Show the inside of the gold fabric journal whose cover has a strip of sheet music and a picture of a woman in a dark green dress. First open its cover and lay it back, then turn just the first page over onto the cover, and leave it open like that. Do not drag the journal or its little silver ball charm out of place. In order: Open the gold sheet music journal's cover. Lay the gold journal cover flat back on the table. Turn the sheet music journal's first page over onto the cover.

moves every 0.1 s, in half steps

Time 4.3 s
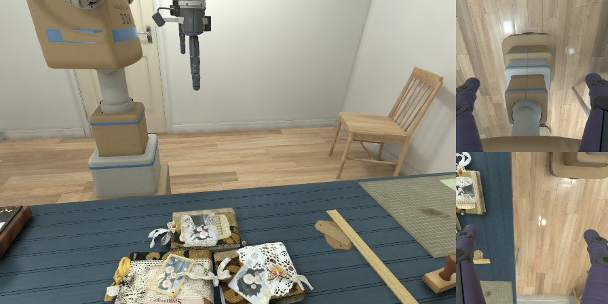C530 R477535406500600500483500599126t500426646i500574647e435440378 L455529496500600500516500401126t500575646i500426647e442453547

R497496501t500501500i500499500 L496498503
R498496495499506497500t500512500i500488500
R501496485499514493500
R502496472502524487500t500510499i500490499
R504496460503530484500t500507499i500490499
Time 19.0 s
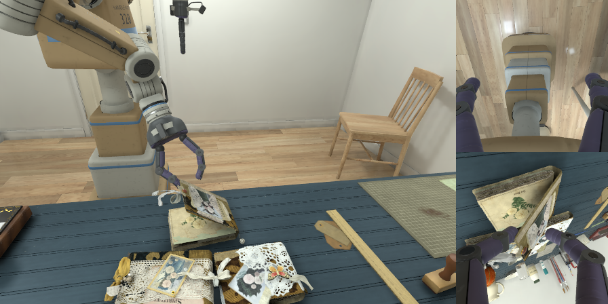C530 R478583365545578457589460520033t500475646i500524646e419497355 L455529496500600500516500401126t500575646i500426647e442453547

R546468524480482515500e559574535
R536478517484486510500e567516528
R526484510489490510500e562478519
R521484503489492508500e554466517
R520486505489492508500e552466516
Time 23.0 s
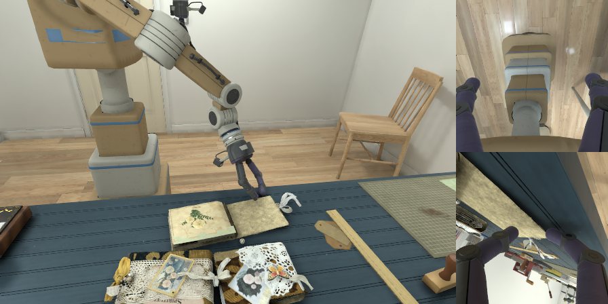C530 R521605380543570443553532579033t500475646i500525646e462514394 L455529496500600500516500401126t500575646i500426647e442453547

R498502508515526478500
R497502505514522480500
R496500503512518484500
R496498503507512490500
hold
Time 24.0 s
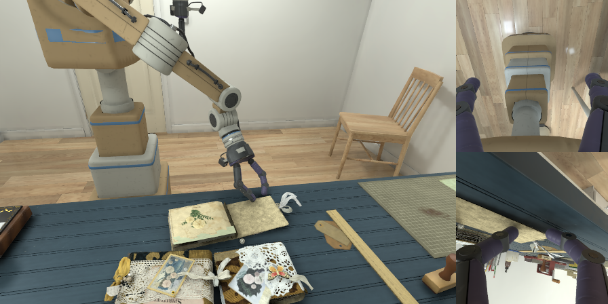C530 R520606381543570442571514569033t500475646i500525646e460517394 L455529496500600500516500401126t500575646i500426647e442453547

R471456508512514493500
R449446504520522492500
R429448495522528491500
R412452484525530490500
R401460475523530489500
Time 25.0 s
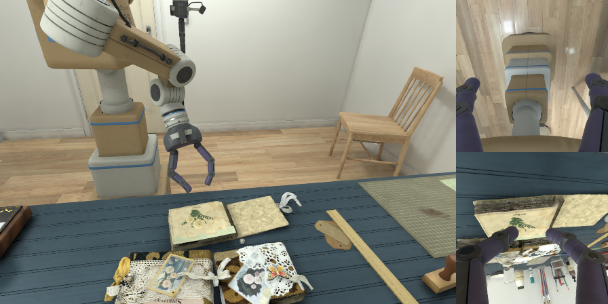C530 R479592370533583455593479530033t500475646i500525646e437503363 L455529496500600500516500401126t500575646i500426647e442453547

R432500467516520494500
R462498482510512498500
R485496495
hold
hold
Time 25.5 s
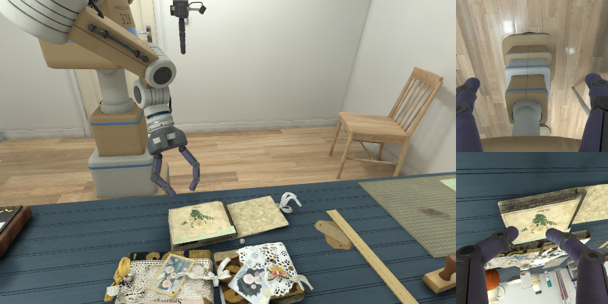C530 R472592366532585458594476522033t500475646i500525646e428498358 L455529496500600500516500401126t500575646i500426647e442453547

R493510505
R489524510
R485534513
R485538513
R487536509
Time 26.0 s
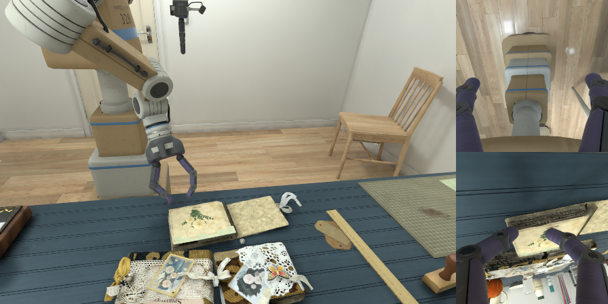C530 R470600368532585458595476522033t500475646i500525646e429501359 L455529496500600500516500401126t500575646i500426647e442453547

R490528502
R494520499
R498514495
R501506494
R501500494
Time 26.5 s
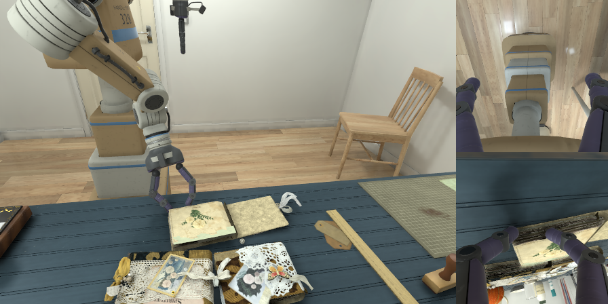C530 R469605367532585458595476522033t500475646i500525646e429504359 L455529496500600500516500401126t500575646i500426647e442453547

R500496491
R500494491
R502490492
R504486497
R504480497497496501500
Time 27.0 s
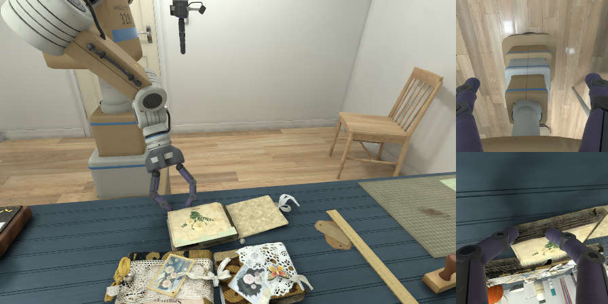C530 R470604365532585458594476522032t500475646i500524646e428502358 L455529496500600500516500401126t500575646i500426647e442453547

R504476495496490505500
R504476491493480510500
R505476489489470514500i500501501
R505478489488466516500
R506482492488466516500
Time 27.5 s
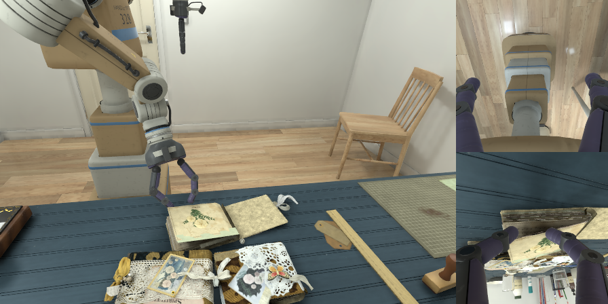C530 R472599362532585458589489545033t500475646i500525647e426499357 L455529496500600500516500401126t500575646i500426647e442453547

R504484495487466518500
R503482499485466517500
R504480502486466515500i500499499
R503482504489470514500
R503488504493482510500
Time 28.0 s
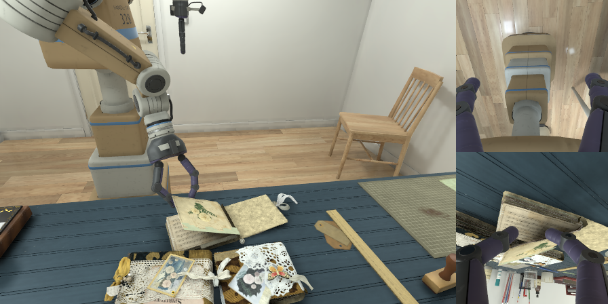C530 R473595362532585458573507568032t500475646i500524646e426497357 L455529496500600500516500401126t500575646i500426647e442453547

hold
R499496502
R497496501500500500500
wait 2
R506478505497500496500
R519458511495498491500
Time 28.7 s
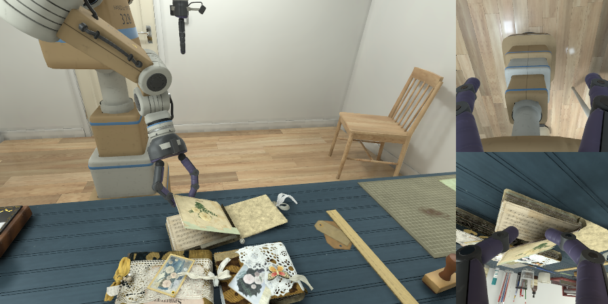C530 R474594362532584457572507569032t500475646i500524646e426497357 L455529496500600500516500401126t500575646i500426647e442453547

R536442513494498488500
R550438511492498489500
R564442506492498489500
R572450502492496489500
R576460512492496489500e541508520
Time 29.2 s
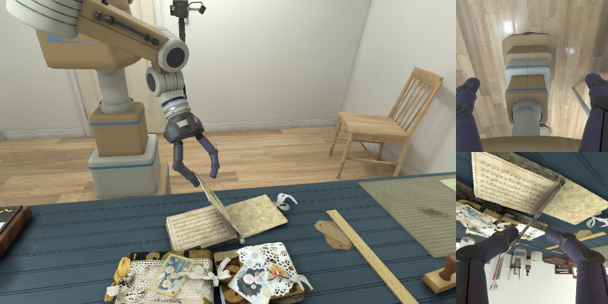C530 R488580364541579454570504571032t500475646i500524646e430496358 L455529496500600500516500401126t500575646i500426647e442453547

R573472524489494490500e553516532
R565488527484488497500
R550504522480480506500
R537512516477474511500
R527512513477472516500
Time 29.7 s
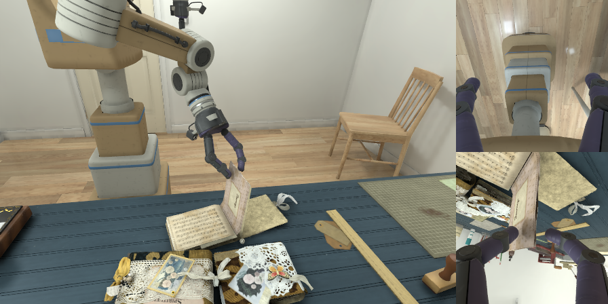C530 R504579368547572450560515578032t500475646i500524646e441501365 L455529496500600500516500401126t500575646i500426647e442453547

R525514512476472517500
R525514512479472516500
R523516511479472516500
R522516510478472518500
R519520511480472519500
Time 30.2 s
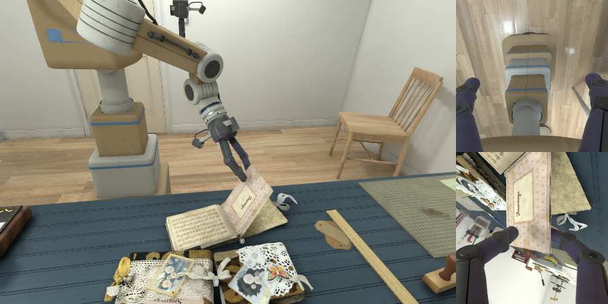C530 R511584371549570447535539585032t500475646i500524646e447504370 L455529496500600500516500401126t500575646i500426647e442453547

R519522511480472519500
R521528512480472519500
R521534512482472520500
R516538512482472520500
R514538509482472520500
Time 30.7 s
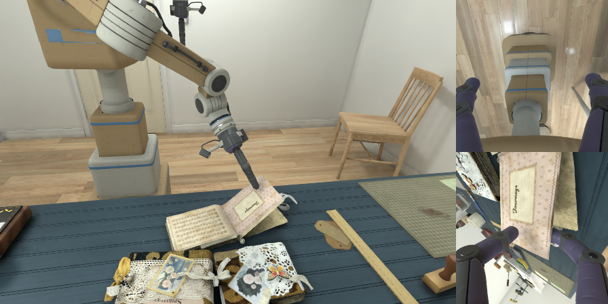C530 R517593373549569447505558581032t500475646i500524646e452507376 L455529496500600500516500401126t500575646i500426647e442453547

R510534507482476518500e523510531
R508528506486480515500e523508531
R504520506490486511500
R502516505494490508500
R497508512496494505500
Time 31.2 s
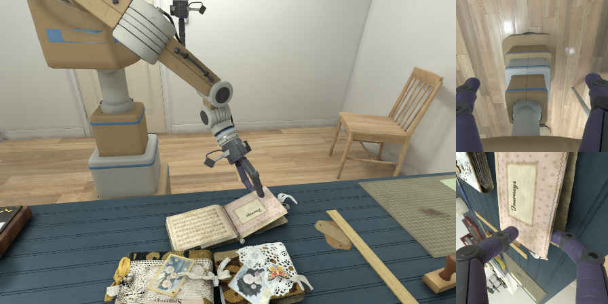C530 R519601374549569447485566573032t500475646i500524646e456509382 L455529496500600500516500401126t500575646i500426647e442453547

R491502518
R486498524
R484496528
R480490532
R476482535
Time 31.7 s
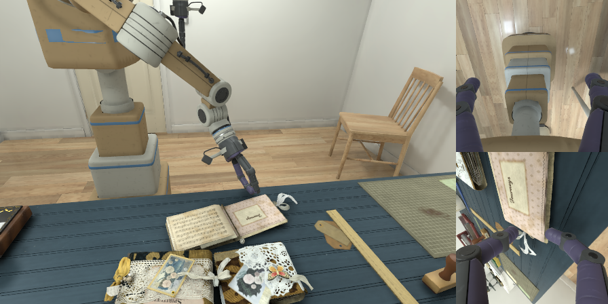C530 R516601380549569447484567573032t500475646i500524646e457511384 L455529496500600500516500401126t500575646i500426647e442453547

R476468531
R477460524
R484470515
hold
hold
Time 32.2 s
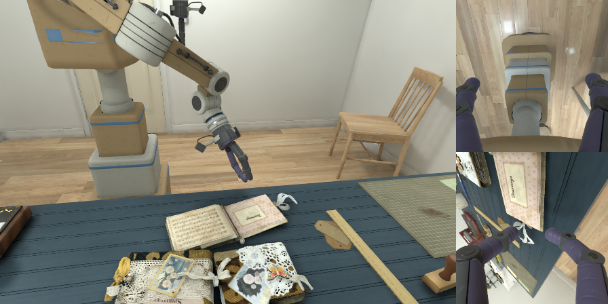C530 R512595385549569447484567573032t500475646i500524646e456511383 L455529496500600500516500401126t500575646i500426647e442453547

R499496502
R498492504t500494500i500506500
R491480509t500482500i500518500
R487466514t500471500i500529500
R483458516t500465500i500536500
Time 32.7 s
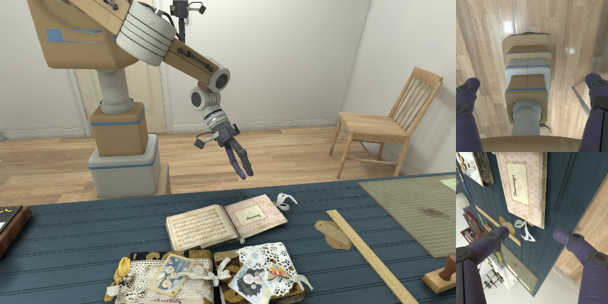C530 R511592386549569447484567573065t500458647i500539647e457510383 L455529496500600500516500401126t500575646i500426647e442453547

R482456518500500500500t500468500i500533500e514486509
R482458523i500522499e538454527
R481450526500500500500i500511499e560412551
R475436524t500497499e565384569
R471434515e548390565
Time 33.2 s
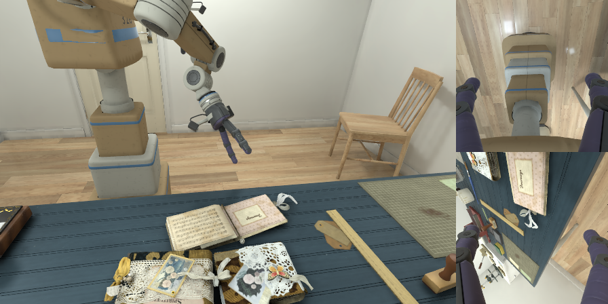C530 R507581392551570449483566573126t500426646i500574646e466495391 L455529496500600500516500401126t500575646i500426647e442453547

R471440510497504501500e532412558
R475454510e520440545
R480464508e512456535
R487476505t500501500e507476521
Re504490511
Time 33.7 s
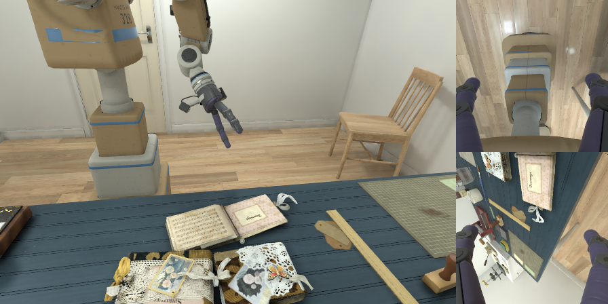C530 R502570394550569448484566573126t500425646i500574646e471480401 L455529496500600500516500401126t500575646i500426647e442453547

hold
hold
hold
hold
hold
